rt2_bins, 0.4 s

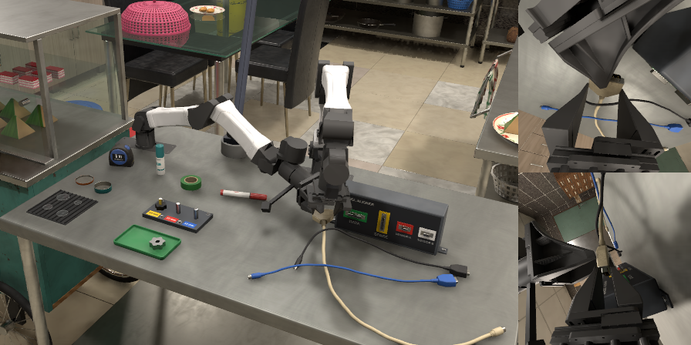R 399 361 74, 58 80 -15, -23 -2 -97, 15. L 410 374 89, 5 -3 -100, -27 96 -4, 52. Camera 1704 572 887, -85 -24 -47, -29 96 3

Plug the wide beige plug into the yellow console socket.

0 142 124 127 159 160 128 238 143 130 169 85 95 142 85
